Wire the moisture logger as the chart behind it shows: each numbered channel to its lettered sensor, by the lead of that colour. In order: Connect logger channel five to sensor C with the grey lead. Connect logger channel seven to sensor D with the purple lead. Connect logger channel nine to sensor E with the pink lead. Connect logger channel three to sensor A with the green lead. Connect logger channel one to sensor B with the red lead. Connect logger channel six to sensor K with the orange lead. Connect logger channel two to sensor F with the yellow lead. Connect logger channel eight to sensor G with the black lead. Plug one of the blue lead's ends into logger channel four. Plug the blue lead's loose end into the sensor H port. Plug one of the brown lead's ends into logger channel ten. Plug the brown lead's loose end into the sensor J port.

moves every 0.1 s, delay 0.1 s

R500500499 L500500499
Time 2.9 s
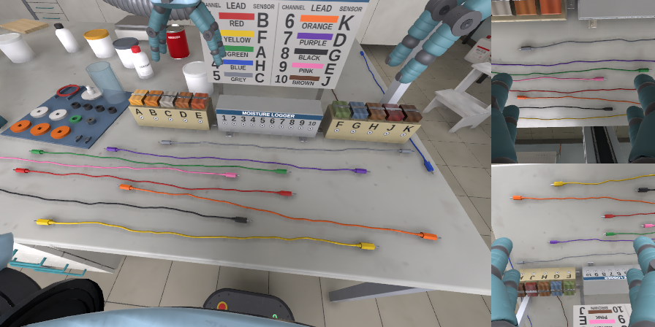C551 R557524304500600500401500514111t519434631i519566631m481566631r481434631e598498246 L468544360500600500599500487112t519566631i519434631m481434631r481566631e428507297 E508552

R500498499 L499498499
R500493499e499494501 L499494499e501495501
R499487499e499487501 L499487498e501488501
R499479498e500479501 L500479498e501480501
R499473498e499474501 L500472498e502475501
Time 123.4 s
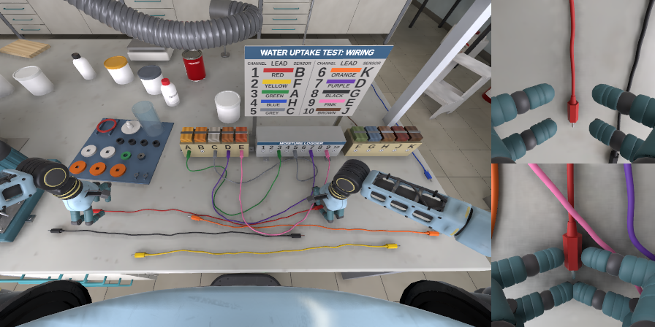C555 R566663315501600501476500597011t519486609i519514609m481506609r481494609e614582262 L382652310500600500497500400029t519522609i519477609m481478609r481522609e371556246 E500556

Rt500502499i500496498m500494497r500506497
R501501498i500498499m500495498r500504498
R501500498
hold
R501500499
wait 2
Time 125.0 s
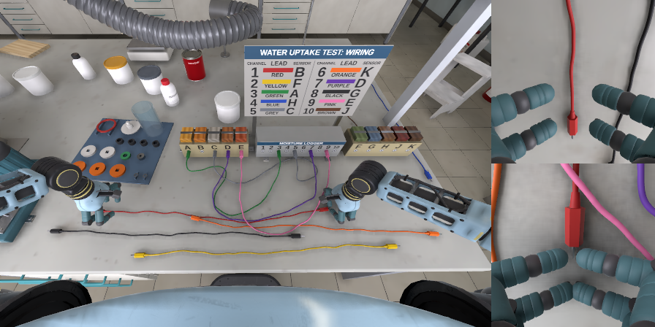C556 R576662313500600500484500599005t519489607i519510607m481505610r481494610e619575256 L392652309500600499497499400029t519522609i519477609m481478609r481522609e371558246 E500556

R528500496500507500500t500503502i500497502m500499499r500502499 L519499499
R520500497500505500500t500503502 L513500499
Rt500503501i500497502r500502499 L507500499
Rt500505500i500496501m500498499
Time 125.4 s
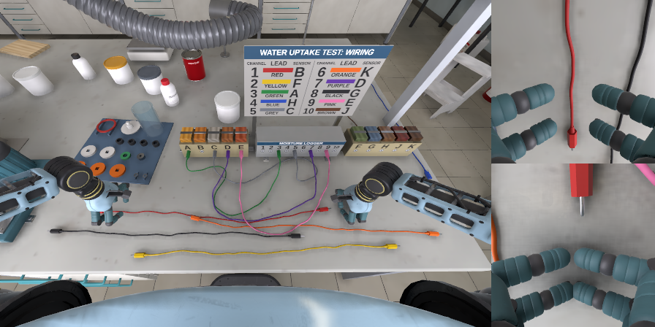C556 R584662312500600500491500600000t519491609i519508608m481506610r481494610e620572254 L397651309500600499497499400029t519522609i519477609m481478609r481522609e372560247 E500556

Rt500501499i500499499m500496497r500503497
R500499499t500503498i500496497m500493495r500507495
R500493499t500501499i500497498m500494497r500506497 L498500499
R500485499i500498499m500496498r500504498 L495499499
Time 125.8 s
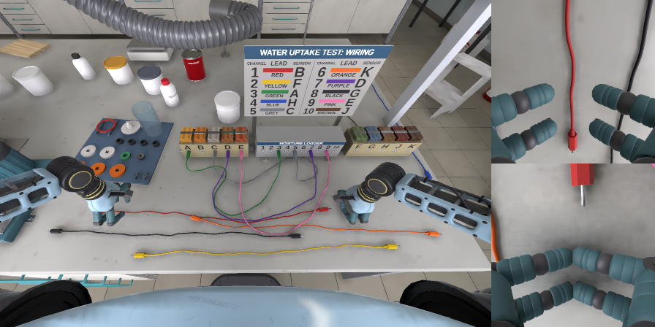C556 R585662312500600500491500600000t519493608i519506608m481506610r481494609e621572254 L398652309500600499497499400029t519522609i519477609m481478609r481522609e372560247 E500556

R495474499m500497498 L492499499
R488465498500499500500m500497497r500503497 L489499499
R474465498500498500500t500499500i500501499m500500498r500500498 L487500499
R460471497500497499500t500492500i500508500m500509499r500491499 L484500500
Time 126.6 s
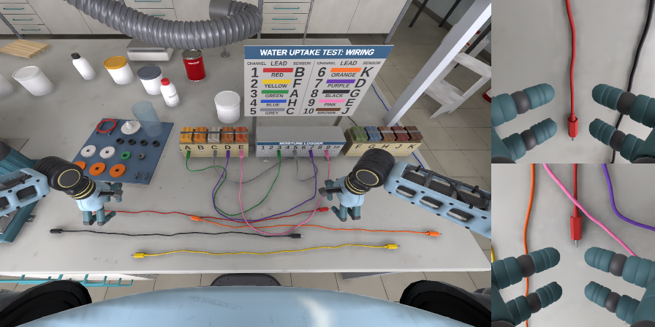C556 R567647311500600500487500599022t519480609i519519609m481520609r481480609e620572257 L390652309500600499497499400029t519522609i519477609m481478609r481522609e371558246 E500556

R463511497r500498500 L490499499
R476516498t500499500 L492499499
R487515498r500501500 L495499499
Rm500499500
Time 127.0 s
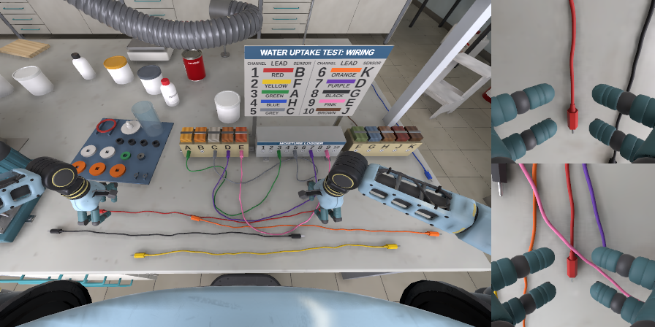C556 R556650311500600500484500599028t519478609i519523610m481523609r481476609e614581262 L386652309500600499497499400029t519522609i519477609m481478609r481522609e371557246 E500556

hold
hold
hold
R499500498499497505500t500502500i500497500m500497500r500503500
R497500496498495509500t500505500i500495500m500495500r500505500
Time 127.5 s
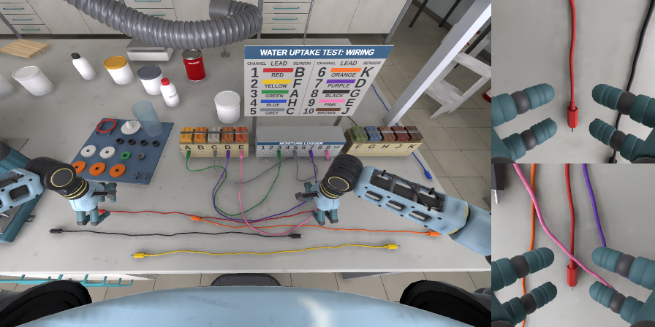C556 R554652310500600500484500599029t519477609i519523610m481522609r481477609e613582263 L386652309500600499497499400029t519522609i519477609m481478609r481522609e371557246 E500556

R496500494497492512500i500495500m500495500r500505500
R496500493497491513500t500505500i500495500m500495500r500505500
R496500493497491514500t500501500i500497499m500497499r500502499
R496501493496491514500t500503498i500494497m500495497r500505497
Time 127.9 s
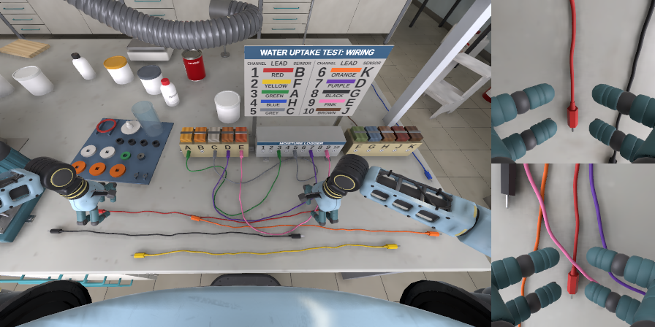C556 R553652309490599497477500597019t519482609i519518609m481518609r481482609e615581261 L386652309500600499497499400029t519522609i519477609m481478609r481522609e371557246 E500556

R495501493496491514500t500501500i500498499m500498499r500502499
R495501493496491512500t500503499i500496498m500496498r500505498
R496502493497491508500t500500501i500499500m500499500r500500501
R496502493499491504500i500502502m500502502r500499502
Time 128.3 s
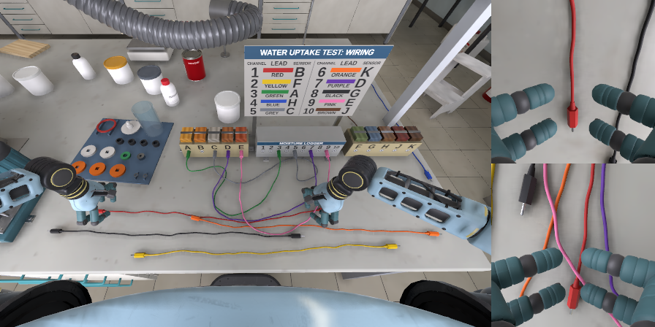C556 R551652307476597491467500594013t519484608i519514608m481514608r481486607e616579259 L386652309500600499497499400029t519522609i519477609m481478609r481522609e371557246 E500556

R496503493500491502500i500502502r500498502
R496503493500491501500i500502501
R496503493500491500500
R496503493500490500500
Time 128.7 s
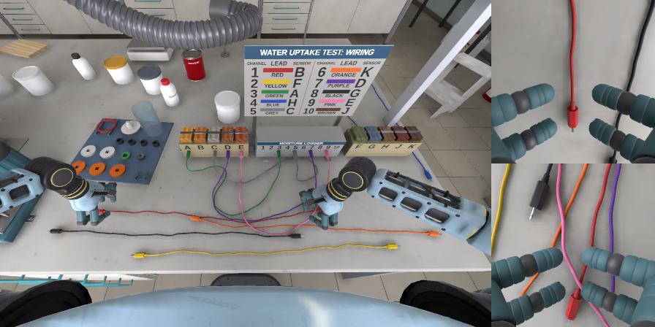C556 R549653305473596488458500591014t519484609i519515609m481515609r481485609e616580259 L386652309500600499497499400029t519522609i519477609m481478609r481522609e371557246 E500556

R496503493500490500500
R496503493500491500500
R496503494500491500500
R496503494500491500500
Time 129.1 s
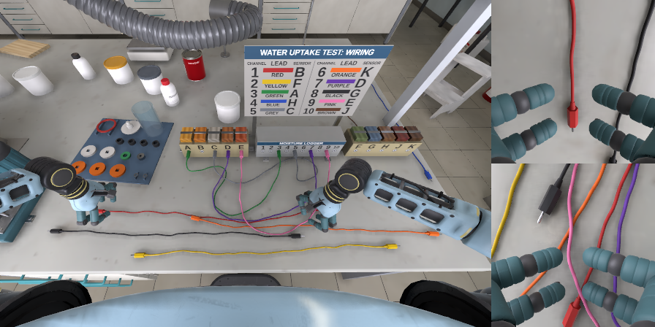C556 R548654303475596485448500586015t519484609i519515609m481516609r481485609e615581260 L386652309500600499497499400029t519522609i519477609m481478609r481522609e371557246 E500556

R496503494500491500500
R497504493500491500500
R497506494500492500500
R498509495500494500500
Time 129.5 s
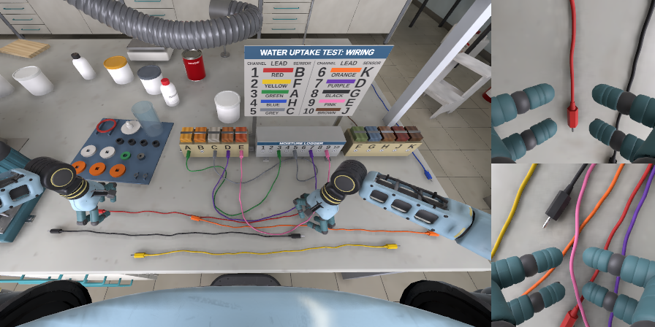C556 R547655301476596482440500580015t519484609i519515609m481516609r481485609e614582261 L386652309500600499497499400029t519522609i519477609m481478609r481522609e371557246 E500556

R499512497500496500500
R499513498
R500513498
R500511499
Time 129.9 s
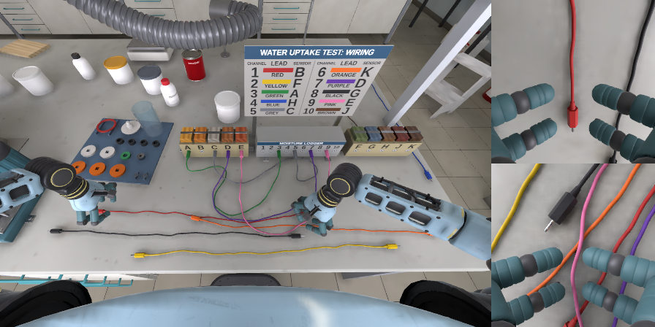C556 R546659300477595481436500576015t519484609i519515609m481516609r481485609e612584261 L386652309500600499497499400029t519522609i519477609m481478609r481522609e371557246 E500556

R501508499
R501504499
hold
Rt500505500i500495500m500495500r500505500
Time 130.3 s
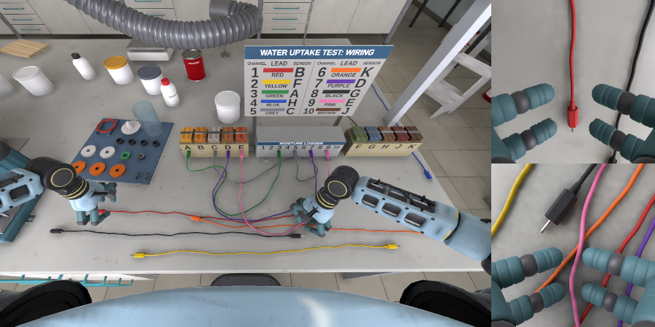C556 R546661300478596481435500576015t519484609i519515609m481516609r481485609e612585261 L386652309500600499497499400029t519522609i519477609m481478609r481522609e371557246 E500556

hold
Rt500505500
Rt500505500i500495500m500496501r500504501
Rt500505500i500495500m500496501r500504501
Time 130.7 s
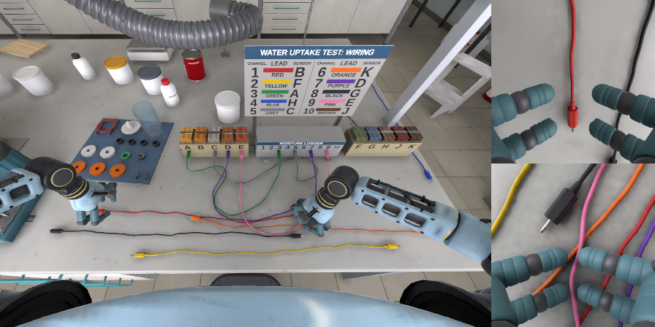C556 R546661300478596481435500576006t519489609i519511609m481511608r481489608e612585261 L386652309500600499497499400029t519522609i519477609m481478609r481522609e371557246 E500556

Rt500505500i500495500m500496501r500504501
Rt500505500i500495500m500496501r500504501
R501500499t500505500i500495500m500500501r500500501
R500499499t500505500i500495500
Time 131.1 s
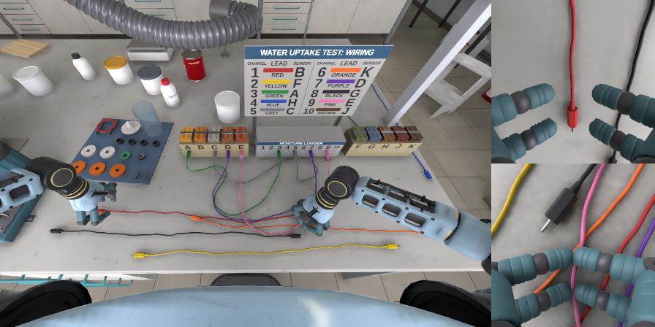C556 R546661300478596481435500576000t519494609i519507609m481509609r481492609e612585261 L386652309500600499497499400029t519522609i519477609m481478609r481522609e371557246 E500556

R499495500t500505499i500494499
R497489502t500502498i500497497m500498499r500502499
R494485505t500504496i500494495m500495497r500505497
R491484508t500506494i500491492m500492495r500508495
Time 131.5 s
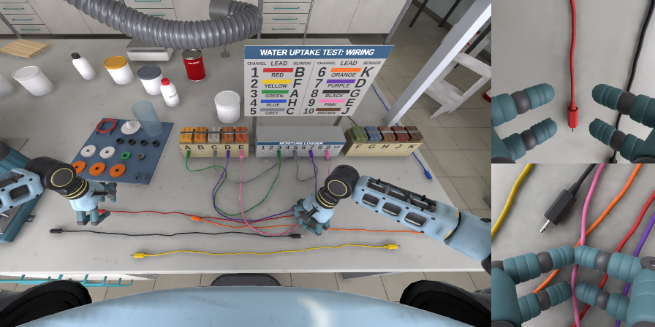C556 R546660300478596481435500576000t519495611i519507612m481509610r481491610e612585261 L386652309500600499497499400029t519522609i519477609m481478609r481522609e371557246 E500556

R486488513t500507494i500489491m500491493r500509493e491503515
R481493517m500491494
R478498521r500509494
R476499523
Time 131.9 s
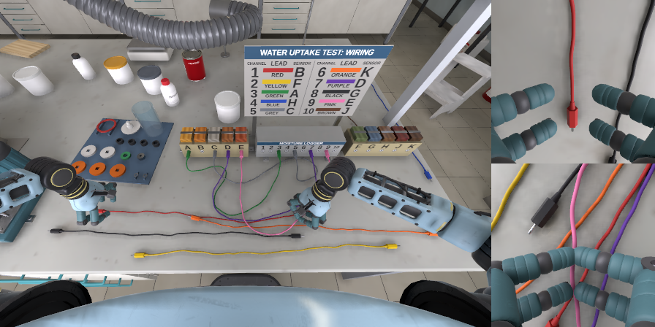C556 R542656304477596481435500576000t519496610i519506610m481508609r481492609e610586265 L386652309500600499497499400029t519522609i519477609m481478609r481522609e371557246 E500556

R476500523
R478501521
R482505516
R488510512
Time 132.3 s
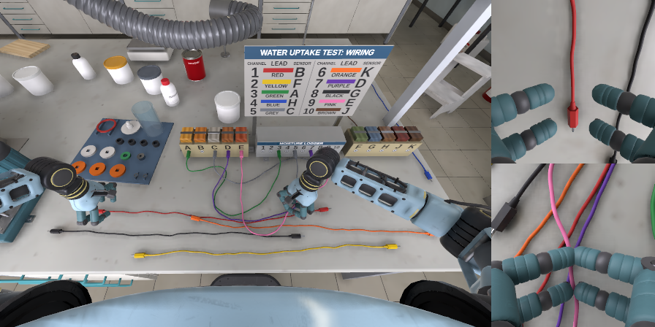C556 R533656312477595480435501576000t519496610i519506610m481508609r481492609e601590273 L386652309500600499497499400029t519522609i519477609m481478609r481522609e371557245 E500556

R493513506
R497513503
R500509500t500502497i500495495m500495496r500504496
Rt500493499i500504498m500503499r500496499
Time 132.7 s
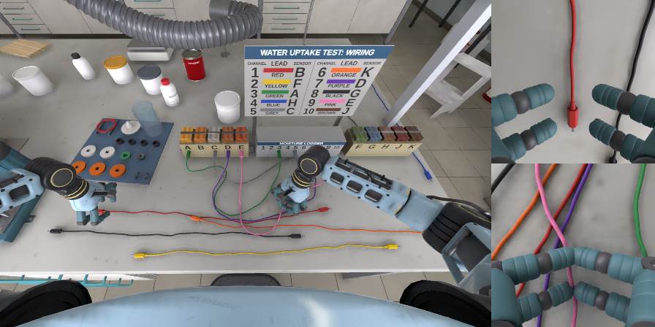C556 R531660315478595480435501576000t519496610i519506610m481508609r481492609e598592274 L386652309500600499497499400029t519522609i519477609m481478609r481522609e371557245 E500556

Rt500488500i500510499m500508500r500491500
Rt500488500i500511500m500510500r500490500
hold
Ri500504500m500504500r500496500
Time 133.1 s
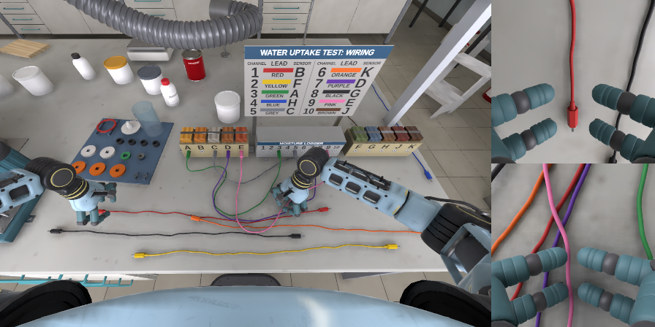C556 R531661315477596481435500576011t519486609i519513609m481514609r481486609e598593274 L386652309500600499497499400029t519522609i519477609m481478609r481522609e371557245 E500556

Rt500499500r500499500
R500499499t500495500i500506500m500505500r500495500
R501493499503500497500
R501487499506501493500i500505500
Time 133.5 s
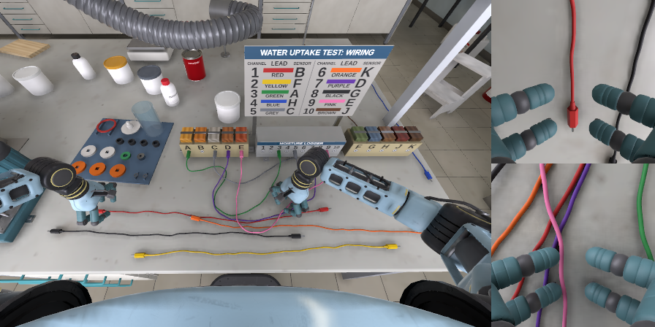C556 R531660315478596481435500576025t519479609i519520609m481520609r481479609e598592274 L386652309500600499497499400029t519522609i519477609m481478609r481522609e371557245 E500556

R505483498508503491500
R511482497509507489500
R518486495508512489500
R525490494508516489500
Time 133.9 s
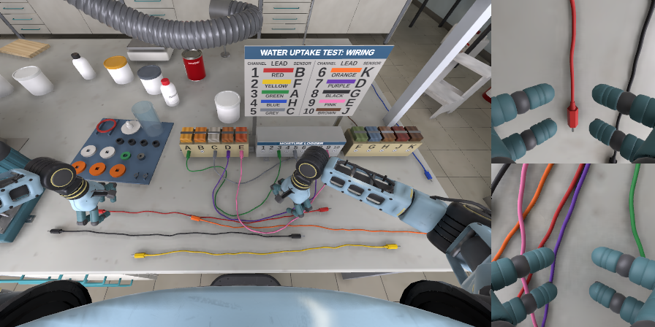C556 R533656315487599490439500579028t519478609i519523609m481522609r481477609e600591274 L386652309500600499497499400029t519522609i519477609m481478609r481522609e371557245 E500556

R529494493507519489500
R531496492506521490500
R532496492503521492500
R532495492501521495500
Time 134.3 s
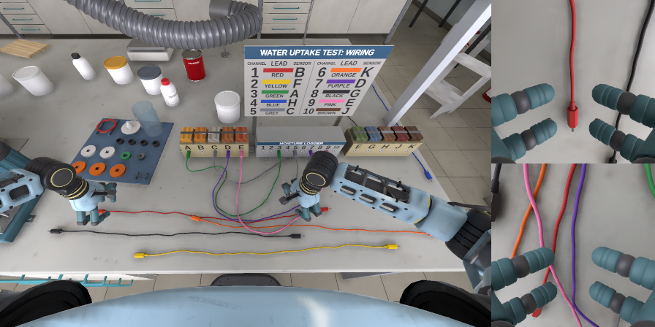C556 R542654313497600499457500590029t519478609i519523609m481522609r481477609e605588270 L386652309500600499497499400029t519522609i519477609m481478609r481522609e371557246 E500556

R530495492500520498500
R528495493500519500500
R523496493500515500500
R518497495500511500500
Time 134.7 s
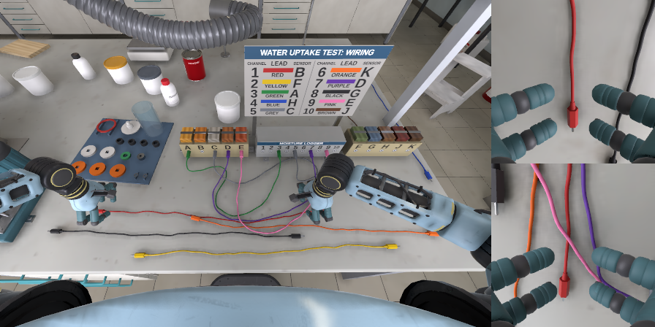C556 R551652311500600500478500597029t519478609i519523609m481522609r481477609e610585265 L386652309500600499497499400029t519522609i519477609m481478609r481522609e371557246 E500556

R510498497500507500500
R505499498
hold
hold
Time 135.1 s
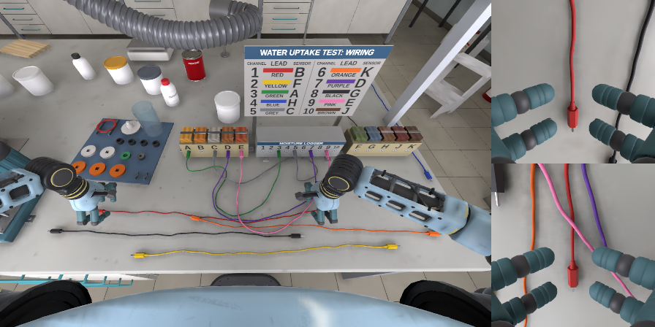C556 R554652310500600500485500599029t519478609i519523609m481522609r481477609e613583263 L386652309500600499497499400029t519522609i519477609m481478609r481522609e371557246 E500556

hold
R501503499499500504500t500505500i500495500m500495500r500505500
R501507499499500509500
R501509499498500512500t500505500i500495500m500495500r500505500
R501510498498499514500
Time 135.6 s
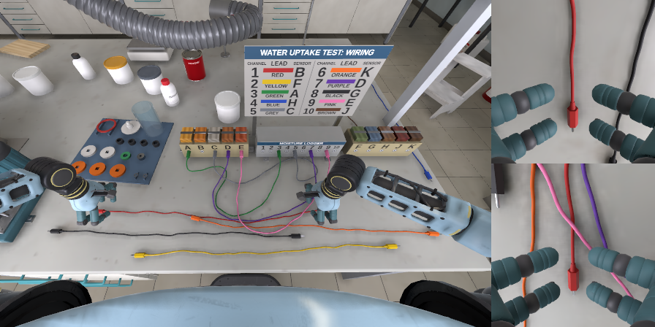C556 R554653310494600499486500599021t519482609i519519609m481519609r481481609e614582262 L386652309500600499497499400029t519522609i519477609m481478609r481522609e371557246 E500556

R501510498498499514500t500502499i500497498m500497498r500503498
R500509499499500514500t500502500i500497500m500497500r500503500
R500509499499500513500t500502498i500497498m500497498r500503498
R500509499499500511500t500500501i500500501m500500501r500500501
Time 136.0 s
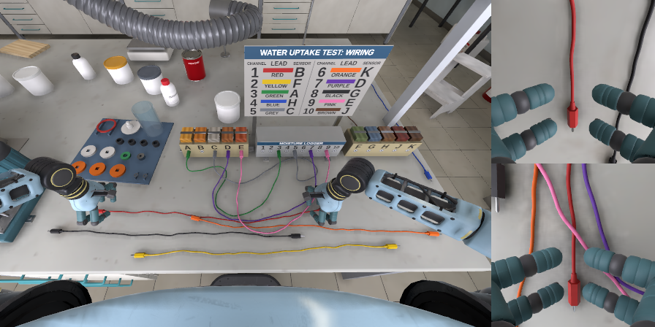C556 R554656310480598496485500599015t519484609i519516609m481516608r481484608e615581259 L386652309500600499497499400029t519522609i519477609m481478609r481522609e371557246 E500556

R501509499499500508500t500500501i500500501m500500501r500500501
R501508499t500500501i500500501r500500501
R501507499
R500507499
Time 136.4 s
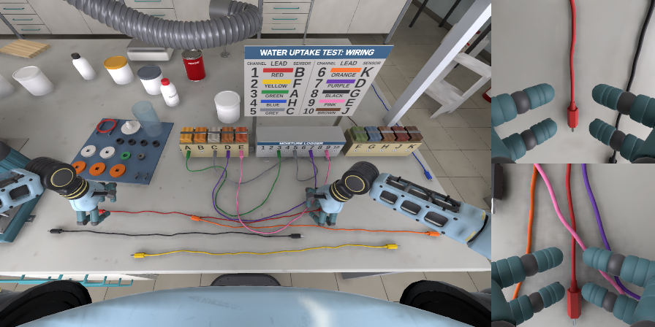C556 R554659310471596495485500599014t519485609i519515609m481515609r481485609e616580257 L386652309500600499497499400029t519522609i519477609m481478609r481522609e371557246 E500556

R500507499
R500507499
hold
hold
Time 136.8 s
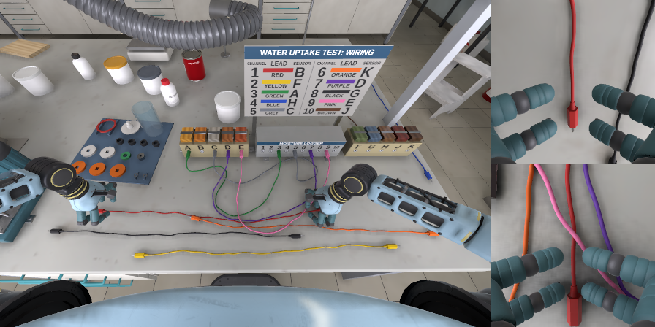C556 R554661310471596495485500599014t519485609i519515609m481515609r481485609e615581257 L386652309500600499497499400029t519522609i519477609m481478609r481522609e371557246 E500556

hold
Rt500505500i500495500m500495501r500505501
hold
Rt500505500i500495500
Rt500505500i500495500m500496501r500504501
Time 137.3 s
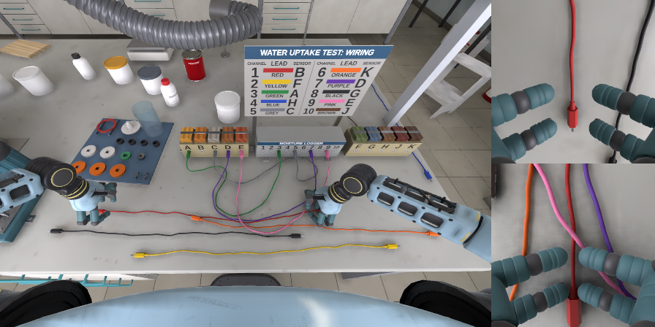C556 R554661310471596495485500599006t519489609i519512609m481511609r481489609e615582258 L386652309500600499497499400029t519522609i519477609m481478609r481522609e371557246 E500556

Rt500505500i500495500m500495501
Rt500505500i500495500m500501500r500499500
Rt500501499i500499499m500499499r500501499
R501501499t500502498i500496497m500496497r500505497
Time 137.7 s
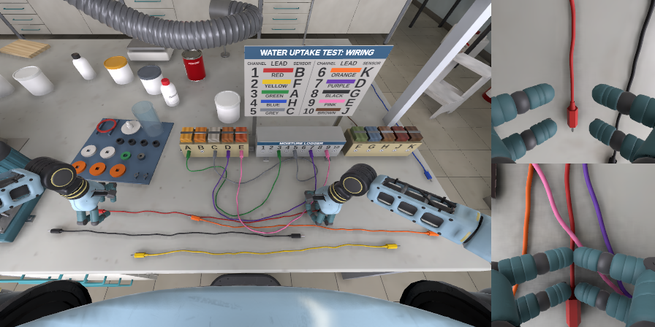C556 R554661310472596495485500599000t519494610i519507610m481509609r481490609e616582258 L386652309500600499497499400029t519522609i519477609m481478609r481522609e371557246 E500556

R502498499t500504496i500494495m500492496r500508496
R505494499t500505496i500492494m500491495r500509495 L504499499
R509489499t500504497i500493495 L508499499501499500500
R515488499500501500500t500502499i500497498m500496498r500505498 L514499499
